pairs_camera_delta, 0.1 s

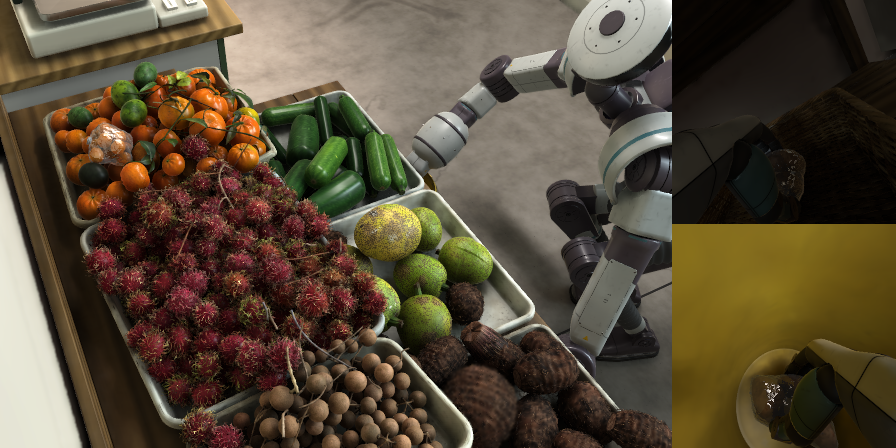R 188 48 2544, 33 83 46, -79 -2 61, 56, tips 22 23 153, 29 98 154, 6 102 154. L -24 382 1945, -25 78 57, 83 -13 54, 63, tips 21 -17 153, 30 -98 154, 6 -101 154. Camera 1907, 0 -70 -72

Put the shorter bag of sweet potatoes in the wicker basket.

R: position x=+0 y=-1 z=+0 rotation rx=+0.1 ry=+0.0 rz=+0.0 grip=-15 thumb thumb_x=+0 thumb_y=+10 thumb_z=-1 index index_x=+0 index_y=-9 index_z=-1 middle middle_x=+0 middle_y=-3 middle_z=-1 | L: position x=+0 y=+0 z=+0 grip=-15 thumb thumb_x=+0 thumb_y=-12 thumb_z=-1 index index_x=+0 index_y=+7 index_z=-1 middle middle_x=+0 middle_y=+4 middle_z=-1
